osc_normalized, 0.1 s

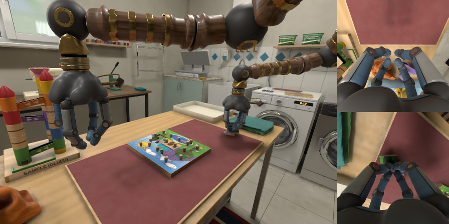R 404 -401 57, 1 0 -100, 49 87 0, 7, tips 0 -12 179, 13 0 179, 0 15 179, -14 0 179. L 657 246 180, 0 0 -100, -84 -54 0, 22, tips 0 20 179, 21 0 179, 0 -21 179, -21 0 179. Camera 261 460 388, 51 -80 -30, -84 -54 3

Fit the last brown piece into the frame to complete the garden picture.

[0.024, 0.030, 0.065, 0.003, 0.004, 0.035, 1.00, 0.000, 0.000, 0.000, 0.000, 0.000, 0.000, 0.000, 0.000, 0.000, -0.006, 0.001, 0.003, 0.000, 0.000, 0.000, 0.000, 0.000, 0.000, 0.78, 0.000, 0.000, 0.000, 0.000, 0.000, 0.000, 0.000, 0.000, 0.000, 0.000, 0.000, 0.000]
